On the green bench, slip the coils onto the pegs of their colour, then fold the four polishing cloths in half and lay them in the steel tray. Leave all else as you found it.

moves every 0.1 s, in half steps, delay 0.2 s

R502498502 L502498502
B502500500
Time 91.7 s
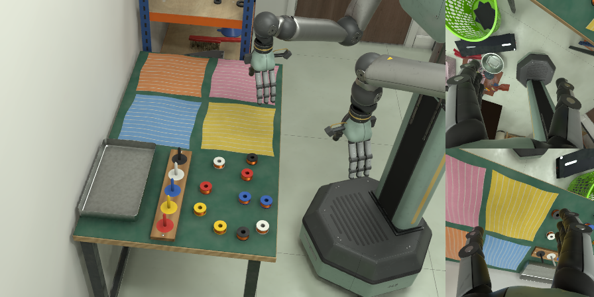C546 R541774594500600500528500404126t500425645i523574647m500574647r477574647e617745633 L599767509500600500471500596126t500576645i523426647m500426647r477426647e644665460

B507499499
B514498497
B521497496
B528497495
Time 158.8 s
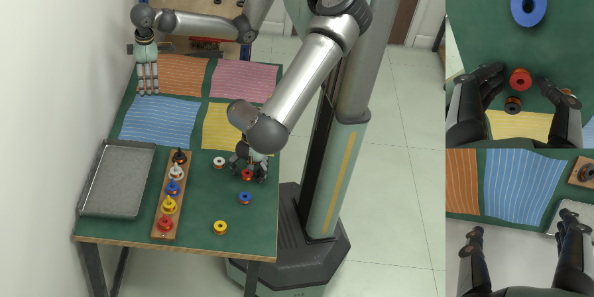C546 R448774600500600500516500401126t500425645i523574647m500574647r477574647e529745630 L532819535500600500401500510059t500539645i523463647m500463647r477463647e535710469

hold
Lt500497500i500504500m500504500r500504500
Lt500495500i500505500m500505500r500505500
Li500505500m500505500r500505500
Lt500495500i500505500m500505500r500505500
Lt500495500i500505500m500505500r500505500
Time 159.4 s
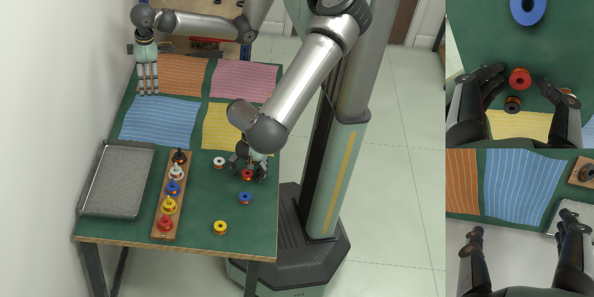C546 R448774600500600500516500401126t500425645i523574647m500574647r477574647e529745630 L532819535500600500401500510054t500537645i523466647m500465647r477465647e534710469

Lt500495500i500505500m500505500r500505500
Lt500495500i500506500m500505500r500505500
Lt500495500i500505500m500505500r500505500
Lt500495500i500505500m500505500r500505500
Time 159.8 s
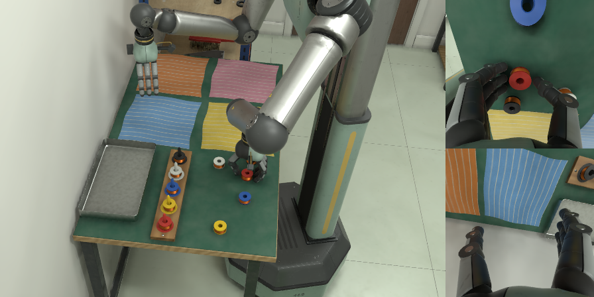C546 R448774600500600500516500401126t500425645i523574647m500574647r477574647e529745630 L532819535500600500401500510042t500532645i523472647m500471647r477472647e534710469

Lt500495500i500506500m500505500r500505500
Lt500499500i500506500m500501500r500505500
Lt500501500i500506500r500505500
Li500506500r500505500
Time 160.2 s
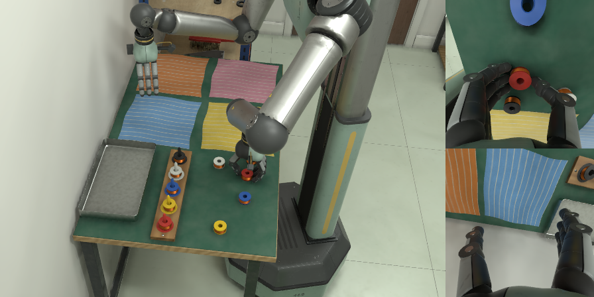C546 R448774600500600500516500401126t500425645i523574647m500574647r477574647e529745630 L532819535500600500401500510035t500528645i523478647m500475647r477477647e534710469

Li500506500r500505500
Li500506500r500505500
Li500506500r500505500
Li500506500r500505500
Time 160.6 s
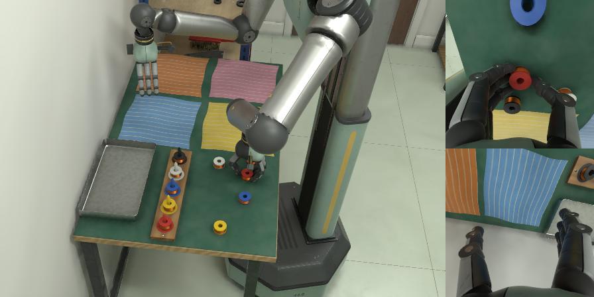C546 R448774600500600500516500401126t500425645i523574647m500574647r477574647e529745630 L532819535500600500401500510036t500529645i523485647m500475647r477483647e534710469

Li500501500r500505500
Lt500499500r500505500
Li500500499r500506500
Lr500506500
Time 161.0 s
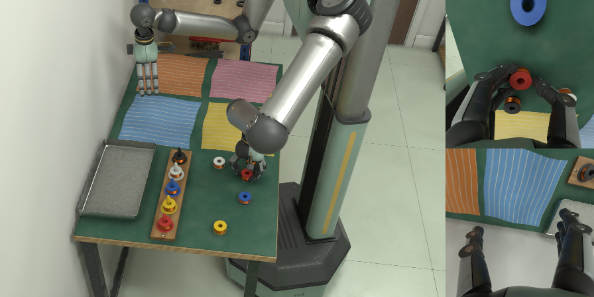C546 R448774600500600500516500401126t500425645i523574647m500574647r477574647e529745630 L532819535500600500401500510036t500529645i523489647m500475647r477488647e534710469

Lt500498499i500503499m500502499r500501499
Lt500493498i500505498m500504499r500501498
Lt500489497i500507498m500506499r500503498
Lt500488497m500506499r500504498
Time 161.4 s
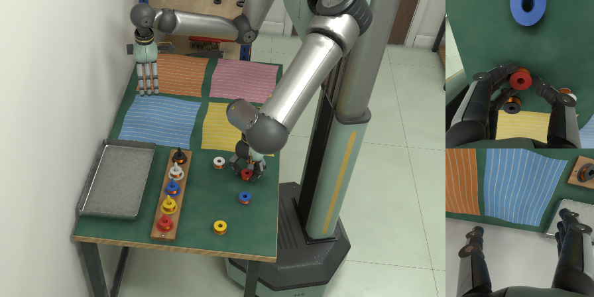C546 R448774600500600500516500401126t500425645i523574647m500574647r477574647e529745630 L532819535500600500401500510036t500529645i523488647m500475647r477493647e534710469

Li500507498
Lt500488497m500507498r500504498
Li500508497r500504499
Lm500508498
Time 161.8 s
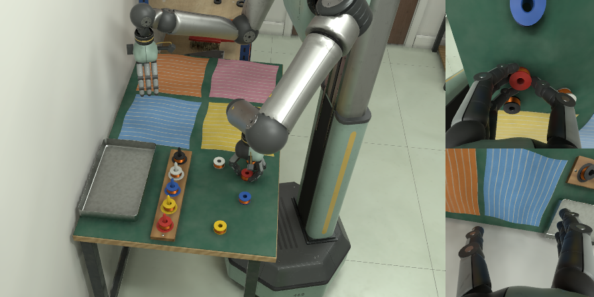C546 R448774600500600500516500401126t500425645i523574647m500574647r477574647e529745630 L532819535500600500401500510033t500527645i523490647m500476647r477494646e534710469

L502494500
L502482500
L500466500e490482495
L500452500e486476493
L496438496e487468489
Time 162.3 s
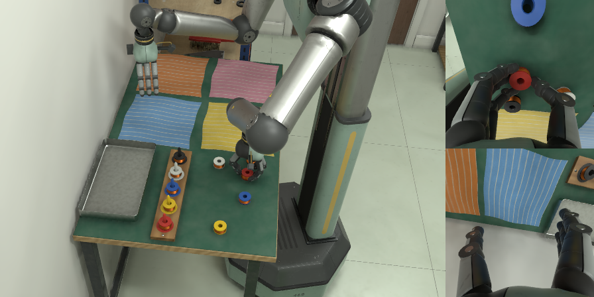C546 R448774600500600500516500401126t500425645i523574647m500574647r477574647e529745630 L532817535500600500401500510033t500527645i523490647m500476647r477494646e534709468

L483426487
L468432472
L451454457
L439474448
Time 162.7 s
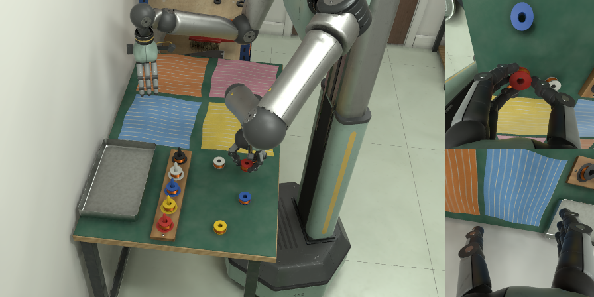C546 R448774600500600500516500401126t500425645i523574647m500574647r477574647e529745630 L529802533500600500401500510033t500527645i523490647m500476647r477494646e532699464

L432490442
L432500440
L432502442
L432500442
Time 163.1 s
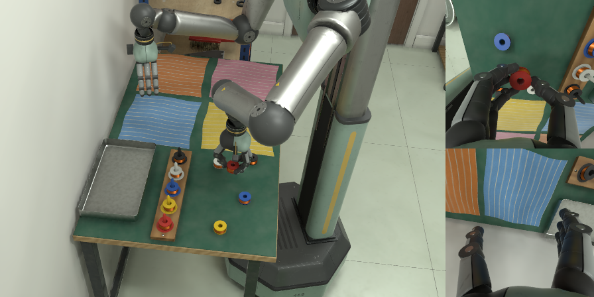C546 R448774600500600500516500401126t500425645i523574647m500574647r477574647e529745630 L515797520500600500400500510033t500527645i523490647m500476647r477494646e536691458

L432500444e498480494
L430500442e492482499
L432500442e488486503
L432498444
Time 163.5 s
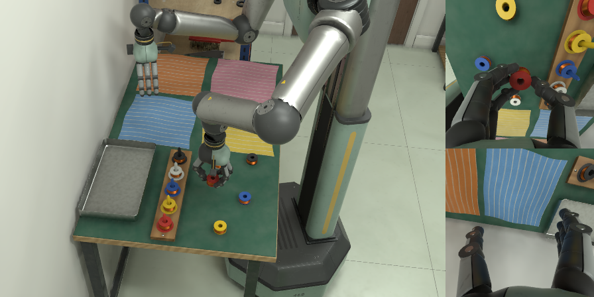C546 R448774600500600500516500401126t500425645i523574647m500574647r477574647e529745630 L502798509500600500400500510033t500527645i523490647m500476647r477494646e537688456

L432500444t500488496r500502499
L432500444
L436498446
L443498452
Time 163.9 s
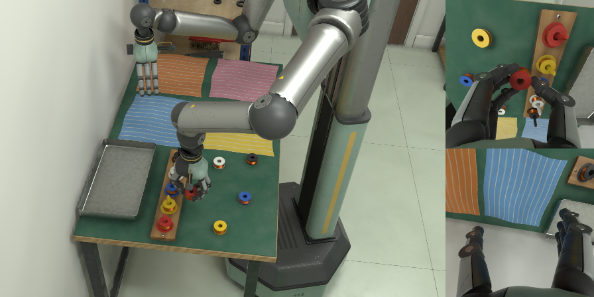C546 R448774600500600500516500401126t500425645i523574647m500574647r477574647e529745630 L484798494500600500400500510032t500526645i523490647m500476647r477494646e533686457

L451500457
L464498470
L477496481
L487496491
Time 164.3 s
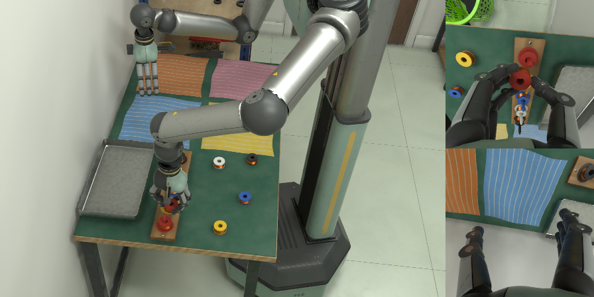C546 R448774600500600500516500401126t500425645i523574647m500574647r477574647e529745630 L472799483500600500400500510032t500526644i523490647m500476647r477494646e529685460

L498498496
hold
hold
hold
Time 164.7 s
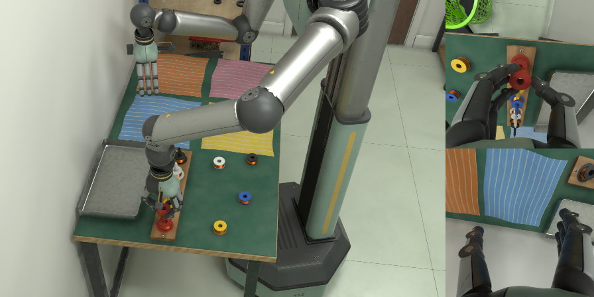C546 R448774600500600500516500401126t500425645i523574647m500574647r477574647e529745630 L469799481500600500400500510032t500526644i523490647m500476647r477494646e528686461

L500504502
L500512502i500509496m500509497
L502520502
L502524502
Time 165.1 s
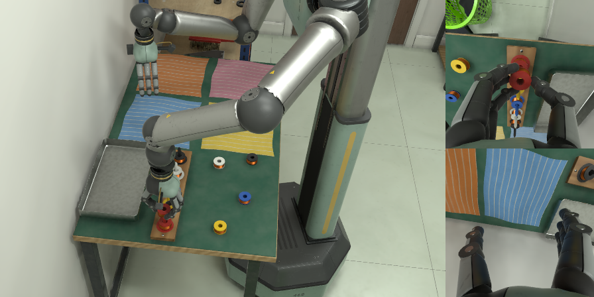C546 R448774600500600500516500401126t500425645i523574647m500574647r477574647e529745630 L469799481500600500400500510032t500526644i523490647m500476647r477494646e528686461

L502528502
L502528502
L502522502t500488497i500508497r500501500
L502516502
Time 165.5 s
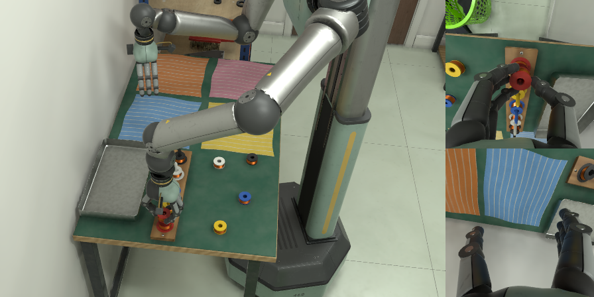C546 R448774600500600500516500401126t500425645i523574647m500574647r477574647e529745630 L469806481500600500400500510032t500527644i523490647m500476646r477494646e527690464

L502508502
hold
hold
Lt500494499i500504499m500504499r500501500
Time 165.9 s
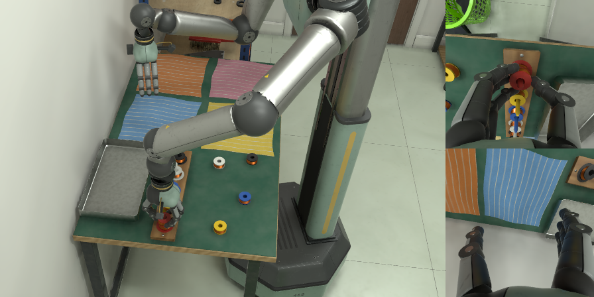C546 R448774600500600500516500401126t500425645i523574647m500574647r477574647e529745630 L469809481500600500401500510032t500527645i523490647m500476646r477494646e526691465

Lt500499500i500501500m500500501r500499500
Lt500501500i500499500m500499500
hold
Lt500501500i500499500m500499500r500498500
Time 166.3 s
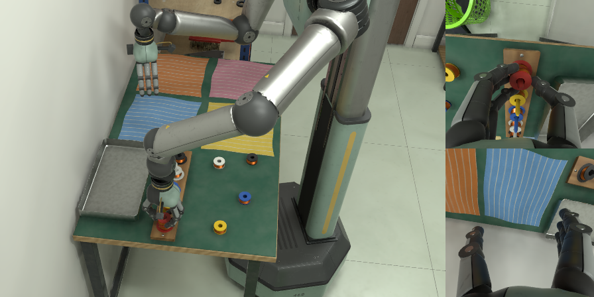C546 R448774600500600500516500401126t500425645i523574647m500574647r477574647e529745630 L469809481500600500400500510035t500528645i523489647m500475647r477493646e526691465

Li500499500m500499500
Lt500505500i500494500m500495500r500494500
Lt500510500i500486499m500492500r500485500
L500498502t500513500i500480499m500489500r500480500
Lt500512500i500479500m500488500r500478501
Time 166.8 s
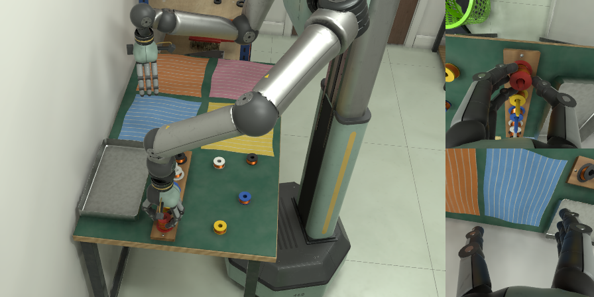C546 R448774600500600500516500401126t500425645i523574647m500574647r477574647e529745630 L469809481500600500400500510041t500531645i523486647m500472647r477489646e526691465

Li500486500m500492500r500483500
Lt500503500m500496500
Lm500500499r500495500
Lt500498500m500502500
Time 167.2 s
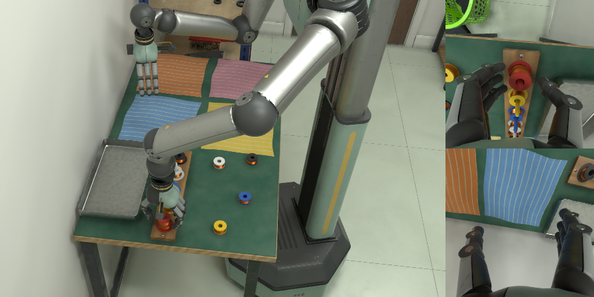C546 R448774600500600500516500401126t500425645i523574647m500574647r477574647e529745630 L469809481500600500400500510064t500543645i523465646m500461647r477466647e526692465

hold
Lt500497500m500502500
Lt500497500
Lt500497500
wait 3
L502486502
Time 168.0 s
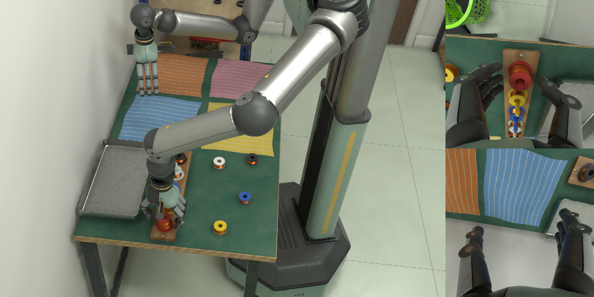C546 R448774600500600500516500401126t500425645i523574647m500574647r477574647e529745630 L469809481500600500400500510058t500539645i523463646m500463646r477463647e526692465

L502470502
L504452502
L512442503
L540448501
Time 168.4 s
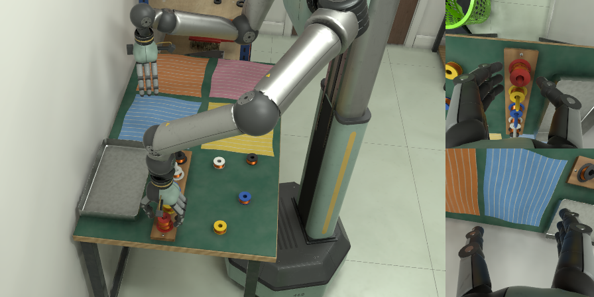C546 R448774600500600500516500401126t500425645i523574647m500574647r477574647e529745630 L469805481500600500400500510058t500539645i523463646m500463646r477463647e527690464

L568464502
L588486502e552484463
L594502504
L596510504
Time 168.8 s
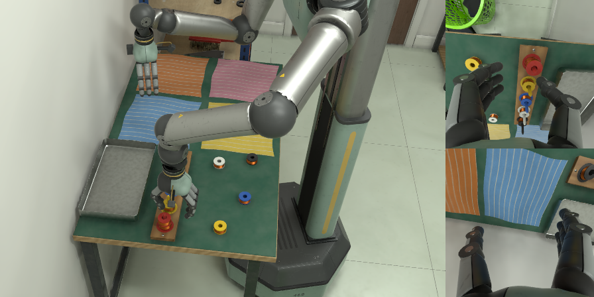C546 R448774600500600500516500401126t500425645i523574647m500574647r477574647e529745630 L480796481499600500400499510058t500539645i523463646m500463646r477463647e535684456

L596514504
L588524502
L574534503
L552546503
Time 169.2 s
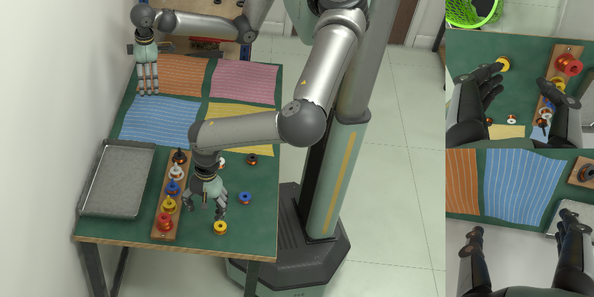C546 R448774600500600500516500401126t500425645i523574647m500574647r477574647e529745630 L503800481500600500400500510058t500539645i523463646m500463646r477463647e552683448

L530556502
L514558503
L504552502
L502540502e479518513
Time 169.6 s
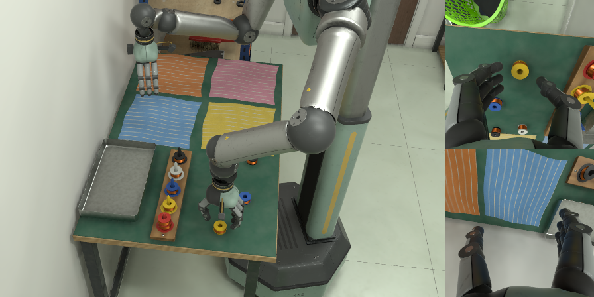C546 R448774600500600500516500401126t500425645i523574647m500574647r477574647e529745630 L510810481500600500401500510058t500539645i523463646m500463646r477463647e554686448

L502524502
L500510502
hold
L502498502
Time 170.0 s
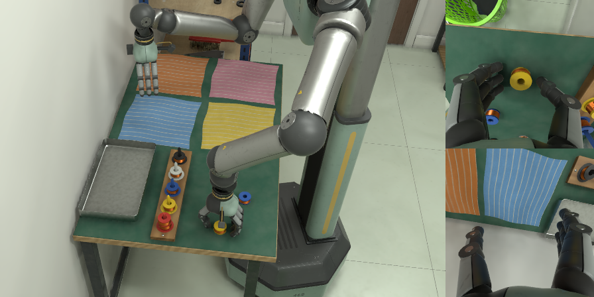C546 R448774600500600500516500401126t500425645i523574647m500574647r477574647e529745630 L510819481500600500401500510058t500539645i523463646m500463646r477463647e551690450

hold
Lt500498500i500502500m500502500r500502500
Lt500495500i500505500m500505500r500505500
Lr500505500
Lt500495500i500505500m500505500r500505500
Lt500495500i500505500m500505500r500505500
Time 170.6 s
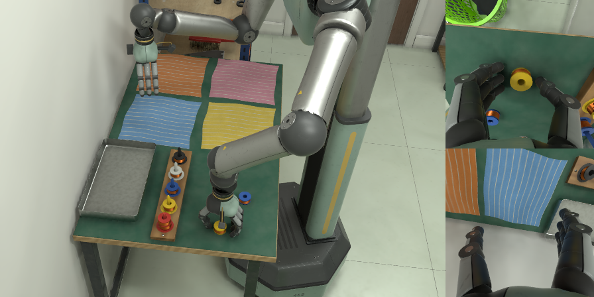C546 R448774600500600500516500401126t500425645i523574647m500574647r477574647e529745630 L510819481500600500401500510052t500536645i523466646m500466646r477467647e551691450

Lt500495500i500505500m500505500r500505500
Lt500494500i500505500m500505500r500505500
Lt500494500i500505500m500505500r500505500
Lt500494500i500505500m500505500r500505500
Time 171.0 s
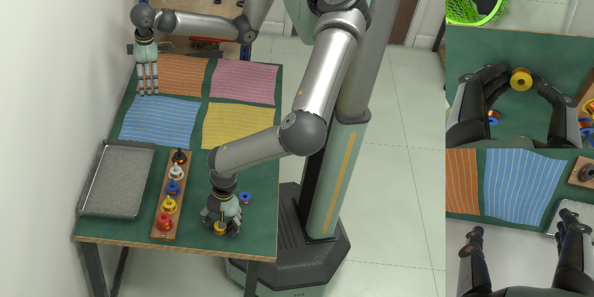C546 R448774600500600500516500401126t500425645i523574647m500574647r477574647e529745630 L510819481500600500401500510043t500531645i523471646m500471646r477472647e551691450

Lt500500499i500505500m500505500r500506500
Lt500501500i500505500m500505500r500505500
Li500505500m500499500r500506500
Li500505500m500499500r500506500
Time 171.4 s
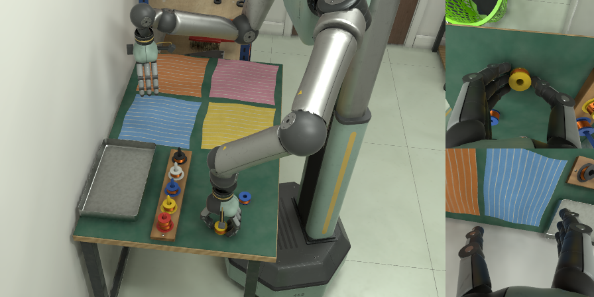C546 R448774600500600500516500401126t500425645i523574647m500574647r477574647e529745630 L510819481500600500401500510035t500529645i523478646m500476647r477479647e551691450

Li500505500r500506500
Li500505500r500506500
Li500505500r500506500
Li500505500r500506500
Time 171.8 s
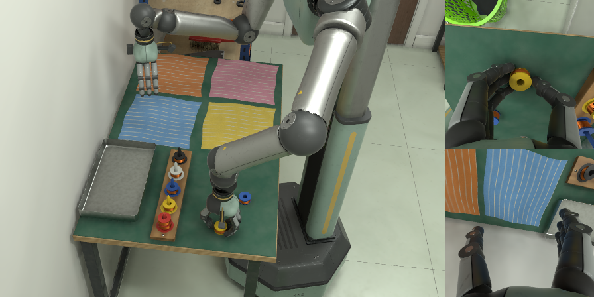C546 R448774600500600500516500401126t500425645i523574647m500574647r477574647e529745630 L510819481500600500401500510036t500529645i523483646m500475647r477484647e551691450

Li500505500r500506500
Li500505500r500506500
Li500505500r500506500
Li500505500r500505499
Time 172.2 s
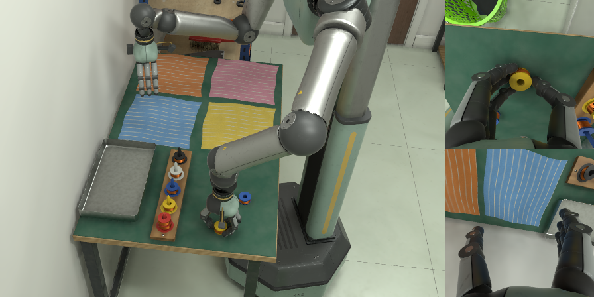C546 R448774600500600500516500401126t500425645i523574647m500574647r477574647e529745630 L510819481500600500401500510036t500529645i523489647m500475647r477491647e551691450

Li500506500
Lt500496499i500502499m500502500r500503499
Lt500491498i500503498m500504499r500505498
Lt500489497i500504497m500505498r500506497
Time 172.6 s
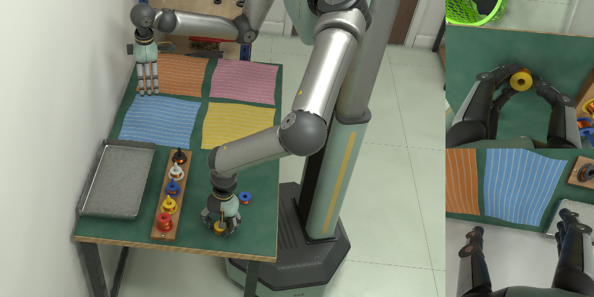C546 R448774600500600500516500401126t500425645i523574647m500574647r477574647e529745630 L511819481500600500401500510036t500529645i523492647m500475647r477495647e551691450

Lm500504499
Lt500490497i500506498m500505499
Lr500503499
Lt500491498
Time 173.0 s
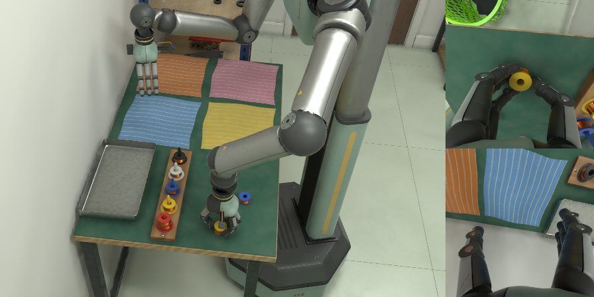C546 R448774600500600500516500401126t500425645i523574647m500574647r477574647e529745630 L510819481500600500401500510032t500527645i523491647m500477646r477497646e551691450

hold
hold
L502486502
L502472502
L500454502
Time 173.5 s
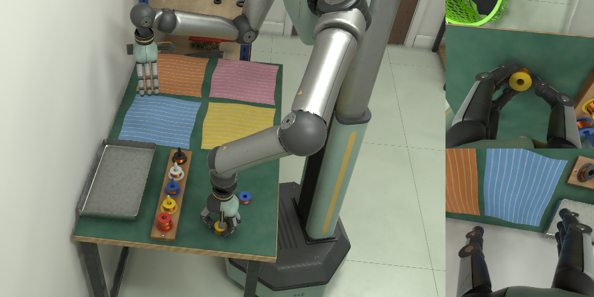C546 R448774600500600500516500401126t500425645i523574647m500574647r477574647e529745630 L511818481500600500401500510032t500527645i523492647m500477646r477497646e551690450

L496438502
L488426507
L475424514t500490497i500507497m500506499r500504499
L448444525t500489497
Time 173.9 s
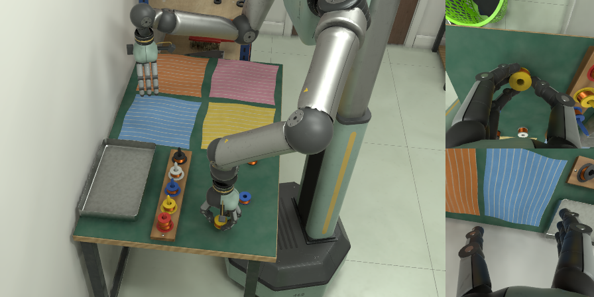C546 R448774600500600500516500401126t500425645i523574647m500574647r477574647e529745630 L510808481500600500400500510032t500527645i523492647m500477646r477497646e554684447

L428472533t500487496i500508496m500507498r500505498
L414490540
L414500538i500508497m500508498
L418502539e421512547
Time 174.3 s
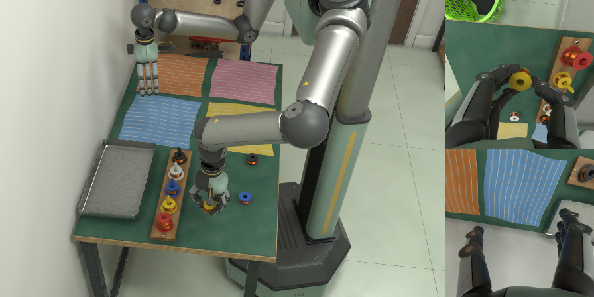C546 R448774600500600500516500401126t500425645i523574647m500574647r477574647e529745630 L497798487500600500400500510032t500526645i523492646m500477647r477497646e544684451

L424502537e425508549
L432500530498500500500
L446500526
L461498521
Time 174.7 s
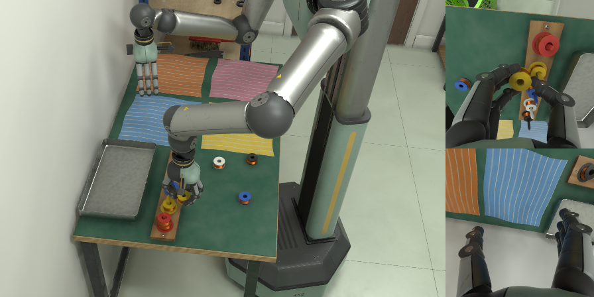C546 R448774600500600500516500401126t500425645i523574647m500574647r477574647e529745630 L479799495500600500400500510031t500526645i523492647m500477647r477498646e528686461

L477498514
L490498507
hold
hold
